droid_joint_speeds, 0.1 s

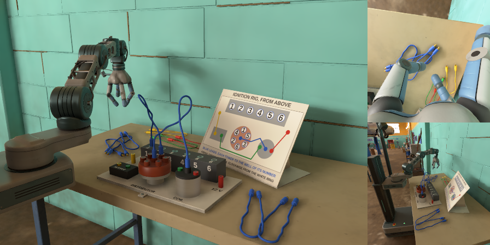R joints -1 -34 52 42 3 86 62, 655 289 163, 0 -1 -100, 86 -51 0, 26, tips 0 -22 157, 124 0 138, 0 22 157, -124 0 138. Torso joints 577. Base. Camera -398 -1075 529, 71 65 -27, 67 -74 -2

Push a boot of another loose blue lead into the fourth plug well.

[0.07, -0.07, 0.10, 0.10, -0.11, -0.20, 0.20, 0.84, 0.000, 0.000, 0.000, 0.000, 0.000, 0.000, 0.000, 0.000, 0.000, 0.000, 0.000, 0.000, 0.000, 0.000, 0.000, 0.00]
